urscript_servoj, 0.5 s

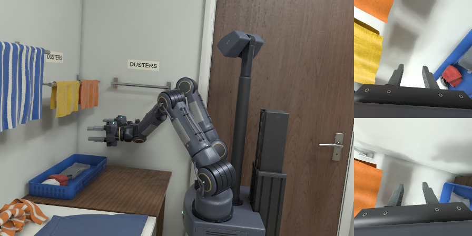R joints -20 30 -34 109 12 -47 58, 640 -344 246, 95 -32 -3, -14 -32 -94, 44. L joints -46 56 -5 83 -117 65 58, 636 -85 245, 98 18 -5, 1 -34 -94, 44. Torso joints 421. Base. Camera 131 1373 552, 8 -99 -13, -99 -9 8
servoj([-0.3434, 0.5201, -0.5916, 1.9002, 0.2077, -0.8244, 1.0096]) # right
rq_move(153) # right
servoj([-0.8023, 0.9828, -0.0874, 1.4536, -2.0481, 1.1411, 1.0036]) # left
rq_move(154) # left
set_torso([0.421])
set_base([0.000, 0.000, 0.0000])

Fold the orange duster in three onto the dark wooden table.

servoj([-0.2705, 0.5771, -0.5246, 1.9037, 0.1880, -1.1146, 1.2177]) # right
servoj([-0.8391, 1.0125, -0.1698, 1.4787, -2.2238, 1.2126, 1.0447]) # left
set_base([0.000, 0.000, 0.0001])
